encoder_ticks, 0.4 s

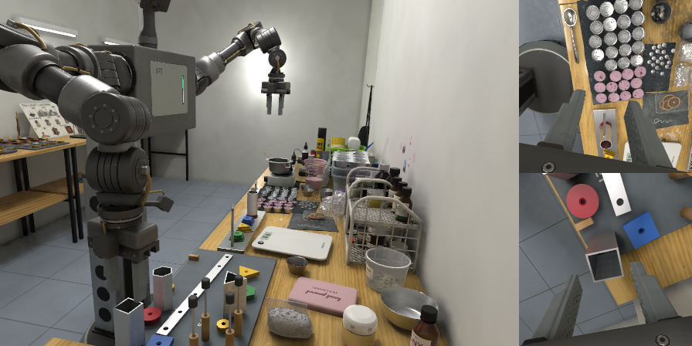R joints 104 72 -128 86 -66 6 -160, 430 -609 123, 0 0 -100, 99 -10 0, 49. L joints 146 49 -131 129 -72 29 -118, 400 350 371, 0 0 -100, 98 -18 0, 40. Torso joints 759. Base. Camera 803 -1037 461, -31 92 -24, 95 32 4
3234,2865,590,3026,1302,2116,225,49,3706,2606,559,3518,1223,2378,701,40,759,0,0,2048

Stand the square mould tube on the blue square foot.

3230,2864,595,3026,1302,2113,255,49,3705,2605,559,3517,1223,2378,701,40,759,0,0,2048
